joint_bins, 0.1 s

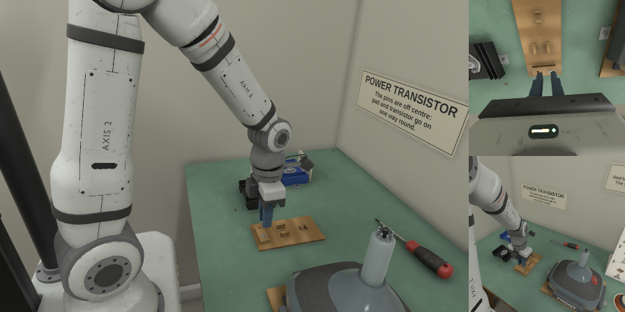R joints -21 9 134 0 37 23, 389 126 824, 0 0 -100, -3 -100 0, 16. Torso joints 363. Camera 189 -386 1285, 21 86 -47, 97 -24 -1

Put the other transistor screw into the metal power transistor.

128 130 129 128 125 128 37 128
